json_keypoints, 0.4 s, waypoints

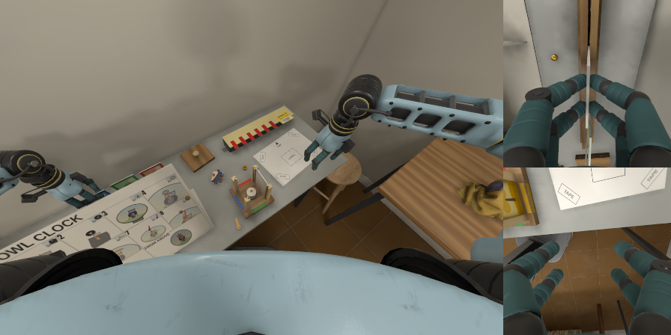R 412 -219 225, 0 0 -100, 49 -87 0, 60, tips 19 -38 131, 19 38 131, -19 38 131, -19 -38 131. L 320 548 116, 0 0 -100, 82 57 0, 0, tips 19 8 130, 19 -6 131, -19 -6 131, -19 7 131. Base. Head 0 60. Camera 119 1 671, 50 0 -87, 0 -100 0
{"right": {"points": [411.5, -218.8, 345.2, 392.0, -183.6, 225.2, 431.3, -253.4, 225.1], "thumb": [18.6, -38.2, 131.4], "index": [18.6, 38.1, 131.2], "middle": [-18.6, 37.6, 131.3], "ring": [-18.6, -37.9, 131.0]}, "left": {"points": [319.7, 547.9, 236.2, 328.4, 553.2, 116.2, 311.9, 541.8, 116.1], "thumb": [18.6, 7.6, 129.8], "index": [18.6, -5.7, 130.6], "middle": [-18.6, -6.2, 130.9], "ring": [-18.6, 7.1, 131.0]}, "base": [0.0, 0.0, 0.000], "head": [-0.001, 1.049]}

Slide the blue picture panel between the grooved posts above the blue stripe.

{"right": {"points": [411.4, -219.2, 345.1, 391.9, -183.7, 225.2, 431.4, -253.9, 225.1], "thumb": [18.6, -38.8, 131.1], "index": [18.6, 38.5, 131.2], "middle": [-18.6, 38.4, 131.2], "ring": [-18.6, -38.4, 131.3]}, "left": {"points": [319.9, 546.6, 381.7, 328.3, 552.0, 261.7, 311.8, 540.7, 261.7], "thumb": [18.6, -4.0, 124.4], "index": [18.6, 15.4, 118.2], "middle": [-18.6, 15.9, 118.2], "ring": [-18.6, -15.3, 118.2]}, "base": [-0.1, 0.0, 0.000]}
